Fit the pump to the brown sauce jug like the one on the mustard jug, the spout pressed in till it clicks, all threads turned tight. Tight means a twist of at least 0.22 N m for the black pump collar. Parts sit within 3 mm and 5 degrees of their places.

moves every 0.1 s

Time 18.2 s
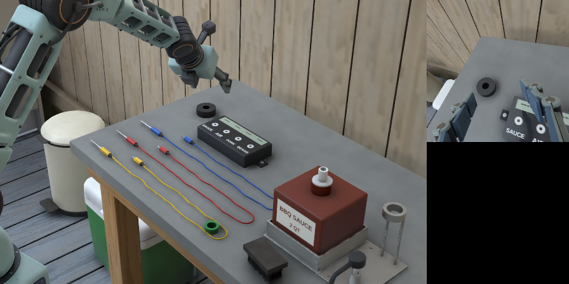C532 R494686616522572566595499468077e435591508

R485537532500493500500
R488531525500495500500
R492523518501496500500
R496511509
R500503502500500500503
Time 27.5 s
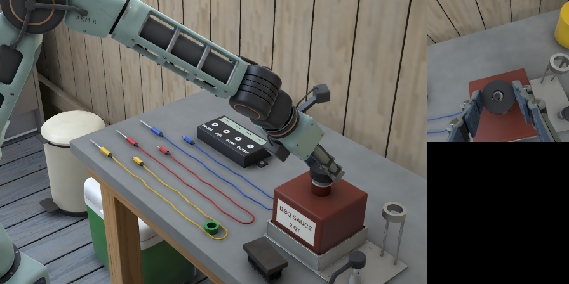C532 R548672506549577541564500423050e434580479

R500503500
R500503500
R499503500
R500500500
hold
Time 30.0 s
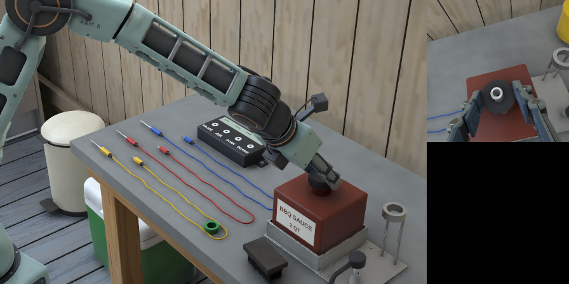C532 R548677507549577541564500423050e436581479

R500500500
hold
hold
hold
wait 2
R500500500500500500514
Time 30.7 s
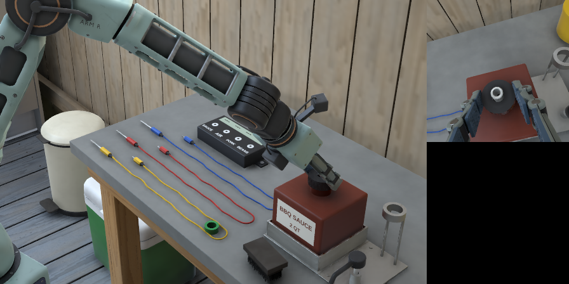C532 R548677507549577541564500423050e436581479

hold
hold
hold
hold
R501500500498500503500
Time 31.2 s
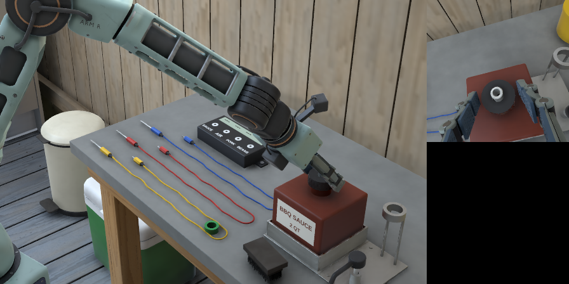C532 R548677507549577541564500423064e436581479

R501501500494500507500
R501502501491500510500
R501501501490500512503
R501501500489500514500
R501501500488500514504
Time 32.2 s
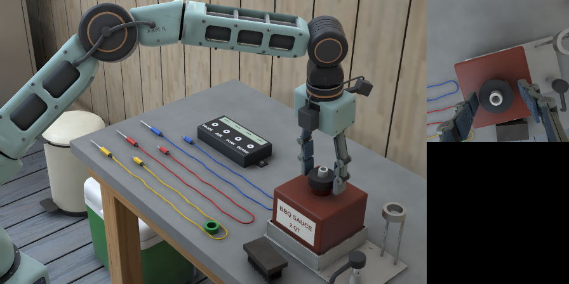C532 R549677507506600505564500423069e455602498

R501501500493500508500
R499500501496499505500
hold
hold
hold
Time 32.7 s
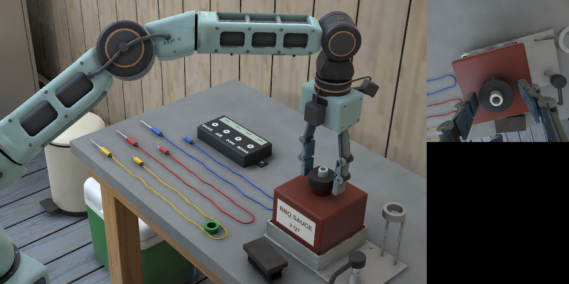C532 R549678507500600500564500423069e462611500

R500501500500500500492
R499501500500500500476e497501505
R498500500
hold
hold
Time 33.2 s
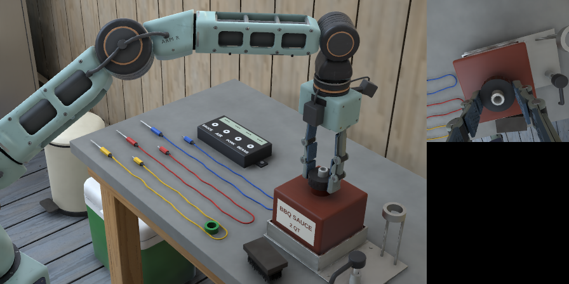C532 R548678508499600500564500423051e461611501

R501500499500504499500
R501500499500521499493
R501500499500540500504
R501500499500549500500
R501500498500552500500
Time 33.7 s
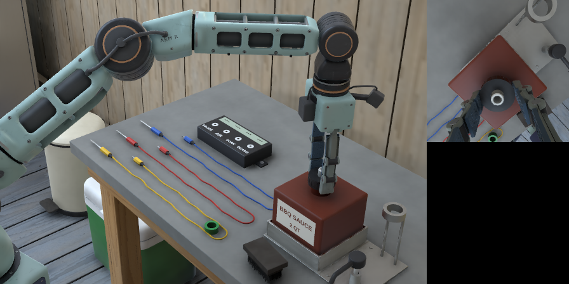C532 R548678508500600500510500401050e460612503

R501500498500552500500
R501500498500551500500
R501500497500551500500
R501500497500551500500
R501500496500551500500
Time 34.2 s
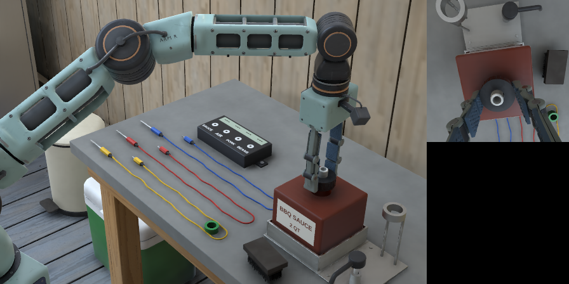C532 R548678508500600500425501433050e460614506

R501500496500551501500
R501500496500552501500
R500500496499551500500
R500500496499551501500
R500500496499552501500
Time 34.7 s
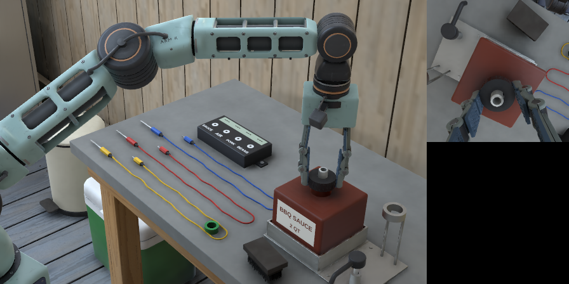C532 R549678508501600501403501523050e461617509

R499499497499552501500
R499499497500551501500
R499499497500551501500
R498499498500548501500
R498499498500531501500
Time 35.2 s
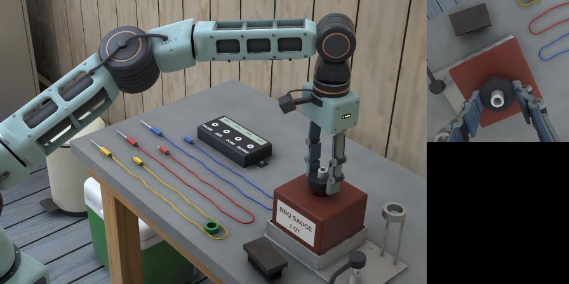C532 R549678508501600500457501590050e461620511

hold
hold
hold
R499499500500500500500
hold
hold
hold
R500500500
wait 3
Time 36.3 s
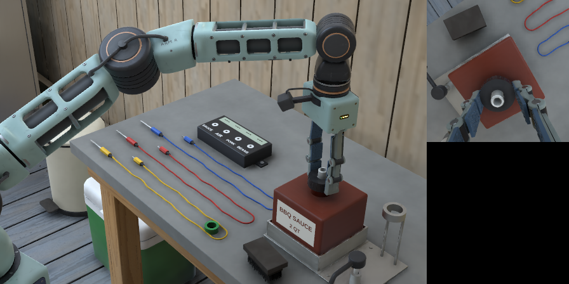C532 R549678508501600500460501592050e461620511

R500500500500500500511
hold
hold
hold
R499500500500495501500
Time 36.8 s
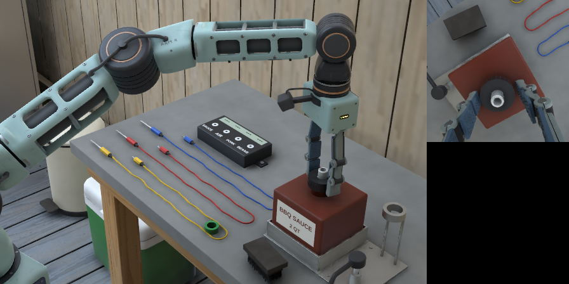C532 R549678508501600500459501591062e461620511

R499499499500476501500
R499499499500457501500
R499499500500448500500
R499500500500447500500
R500500500500447500500
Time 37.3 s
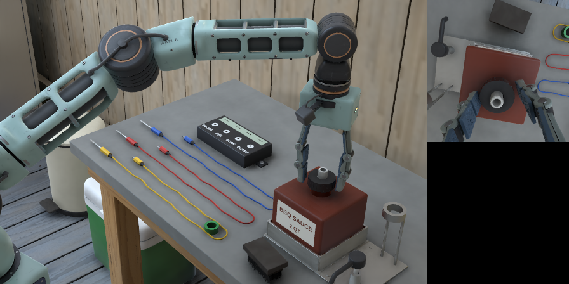C532 R548678507500600500405500531062e461618509

R501500499500447500500
R500500500500447500500
R499500501500447500500
R500500500500448500500
R500500500500448500500
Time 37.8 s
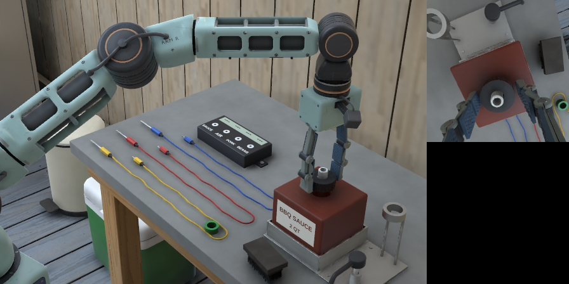C532 R549678507500600500417499445062e461616507

R500500500501448499500
R500500500501447499500
R500500499500447500500
R500500500499447500500
R500500501500447500500
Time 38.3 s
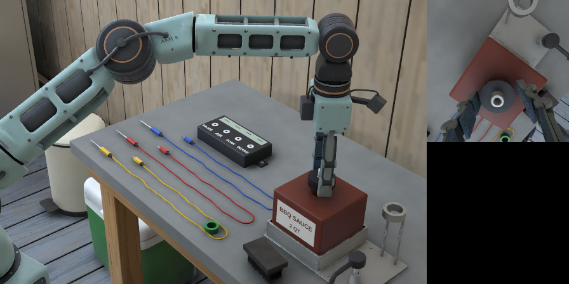C532 R549678507500600500511500401062e461613505

R500500500500447500500
R500500499500447500500
R500500500500448500500
R500500500501448500500
R500500500501447500500
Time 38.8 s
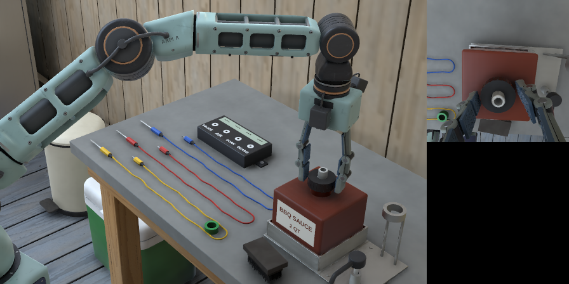C532 R549678507500600500590500456062e461611502

R500499500500448500500e499499499
R500500501500447500500e498502503
R500501501500447500500
R500500499500452500500e499500501
R500499499500471500500
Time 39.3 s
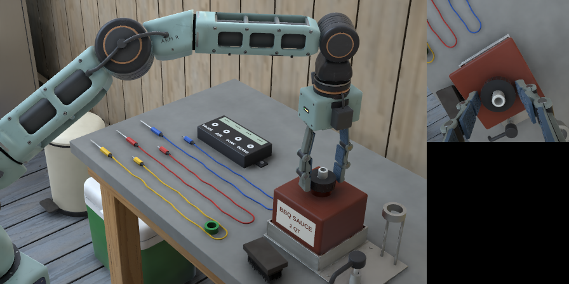C532 R549678507500600500589500545062e461611502

hold
hold
R500500500500500500483
R500500500
hold
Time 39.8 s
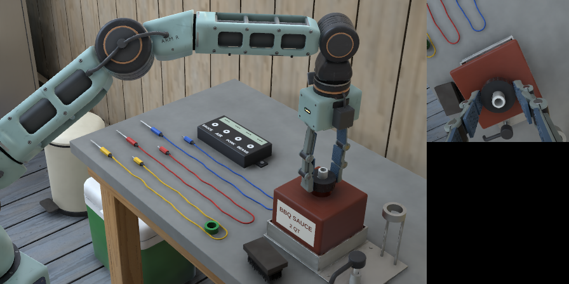C532 R549678507500600500588500548051e461611502

hold
R500500500500501500500
R500500500500514500500
R500500500500534500493
R500500500500547500504
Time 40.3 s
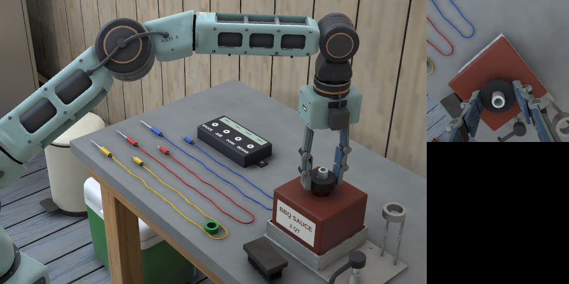C532 R549678507500600500597500526051e461612503

R500500500500552500500
R500500500500551500500
R500500500500551500500
R500500500500552500500
R500500500500551500500
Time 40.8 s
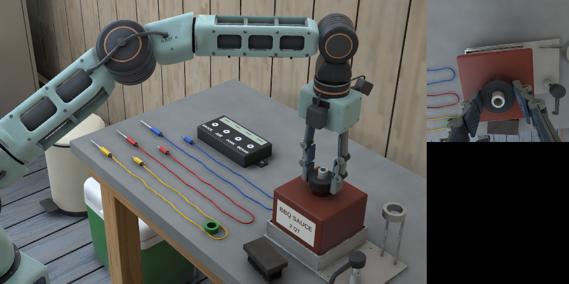C532 R549678507500600500569500427051e461614506

R500500500500551500500
R500500500500551500500
R500500500500552500500
R500500500500551500500
R500500500500552500500
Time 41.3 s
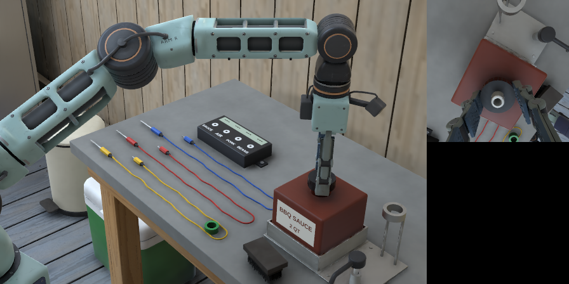C532 R549679507500600500489500401051e461617509

R500500500500552500500
R500500500500552501500
R500500500500551501500
R500499500500551500500
R500499500500552500500
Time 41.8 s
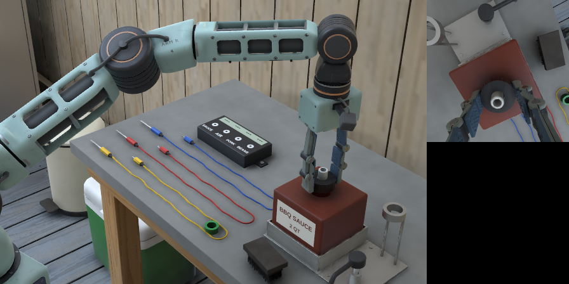C532 R549679507500600500412500453051e461620510

R500499500500552500500
R500499500500552500500
R500499500500552500500
R500499500500552500500
R500499500500552501500
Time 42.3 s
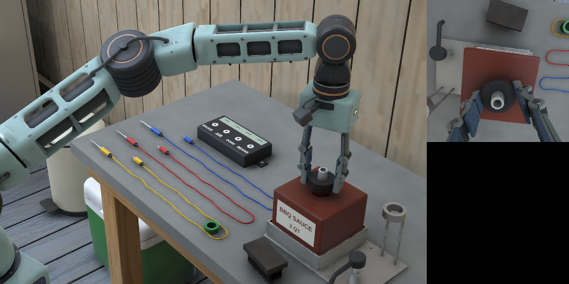C532 R549679507500600500416500555051e461622512

R500499500500552501500
R500499500500538500500
R500499500500517500500
hold
hold
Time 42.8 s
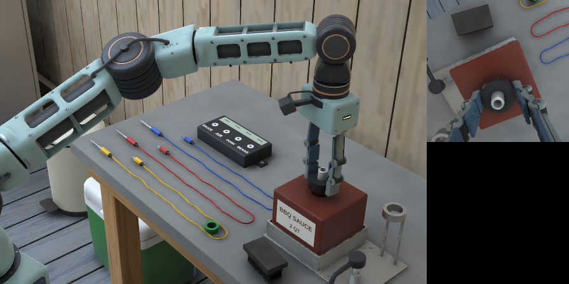C532 R549679507500600500448500586051e462624513

R500499500501500500510
hold
hold
hold
R500500500500495500500
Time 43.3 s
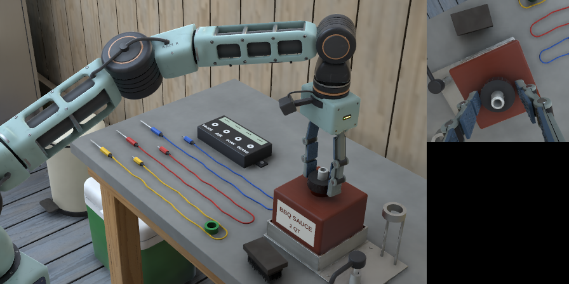C532 R549679507500600500448500585061e462623513

R500500499500476500500
R500500499500458500500
R500500500499450500500
R500500501500448500500
R500500500500449500500
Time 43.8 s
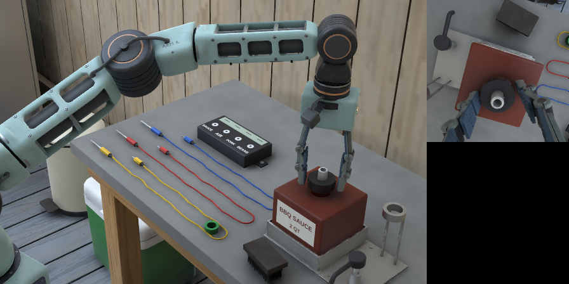C532 R549679507500600500402500521061e462622511

R500500500500448500500
R500500500500448499500
R500500500500448499500
R499500500500449500500
R500500500500448500500
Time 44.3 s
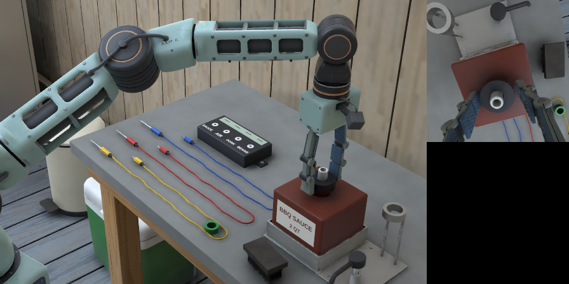C532 R548679507500600500428500431061e461619510

R500500500500448500500
R500499500500448499500
R500500500500448500500
R500500500500449500500
R500500500500450500500
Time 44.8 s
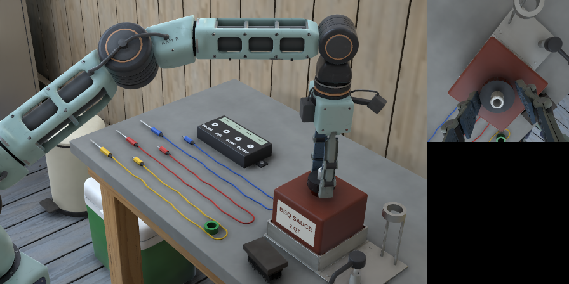C532 R549679507500600500507500400061e461617508

R500500500500449500500
R500500500500449500500
R500500500500448500500
R500500500501449499500
R500500500501448500500
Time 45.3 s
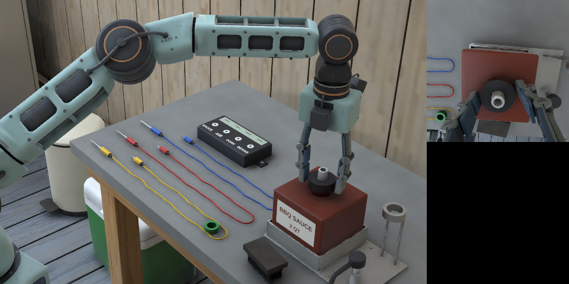C532 R549679507500600500586500449061e461614505

R499500500500448500500
R500500500500449500500
R500499500500448500500
R501500500500453500500
R500500501500473500500
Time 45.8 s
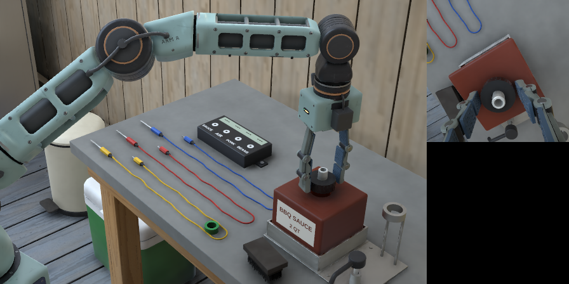C532 R549679507500600500591500541061e461612503

R500500500500491500500
hold
hold
R500500500500501500484
hold
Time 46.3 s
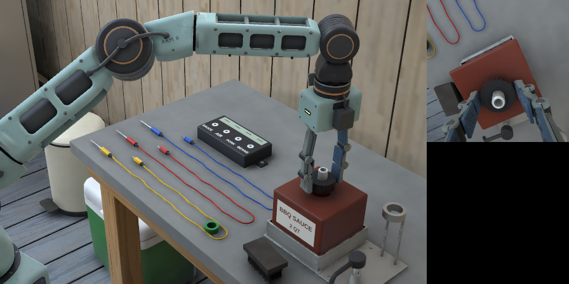C532 R549679507500600500588500548053e461611502

hold
hold
R499500500500505500500
R499500500500523500493
R499500500500541500504
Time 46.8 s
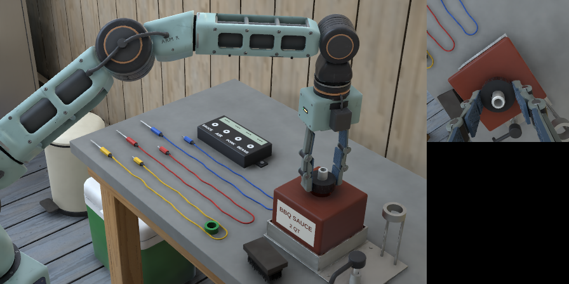C532 R549679507500600500596500526050e461612503

R500500500500549500500
R500500500500552500500
R500500500500551500500
R500500500500550500500
R500500500500551500500
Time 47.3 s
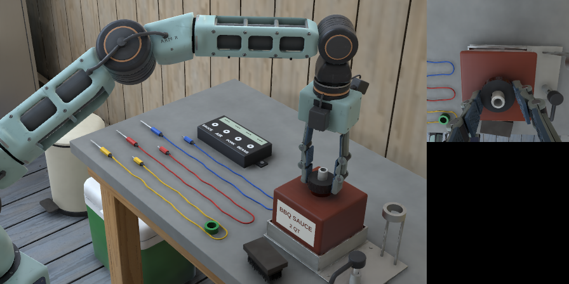C532 R549679507500600500577500436051e461614506

R500500500500551500500
R500500500500550500500
R500500500500551500500
R500500500500551501500
R500500500500550501500
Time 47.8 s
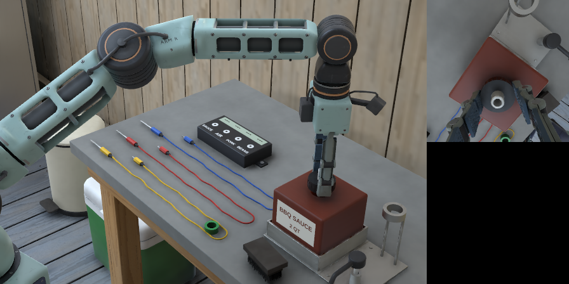C532 R549679507500600500492500400051e461617509

R500500500500551500500
R500500500500551500500
R500500500500550500500
R500500499500550500500
R500500499500551500500
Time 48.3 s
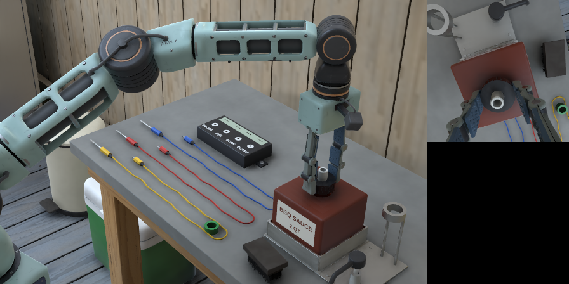C532 R549679507500600500414500449051e461619511

R500500499500551501500
R500500500500551501500
R500500499500551500500
R500500499500551500500
R500500499500549501500
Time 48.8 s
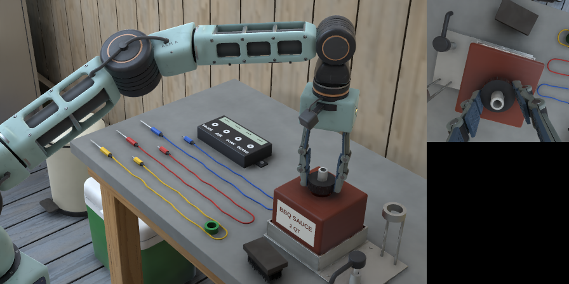C532 R549679508500600500409500541051e461622513

R500500499500542501500
R500500499500535501500
R500499499500527501500
R500499499500520500500
R500499499500514500500
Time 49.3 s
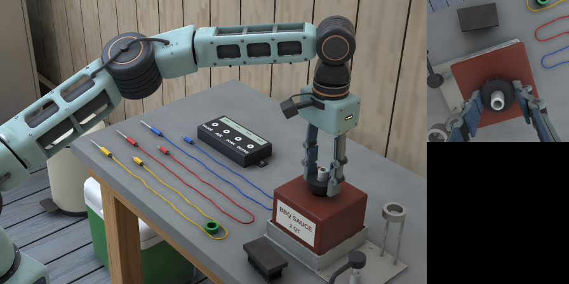C532 R549680507500600500440501580051e461624513

R500499499501510500500
R500499499501507500500
hold
R500499500
hold
R500499500500502500513
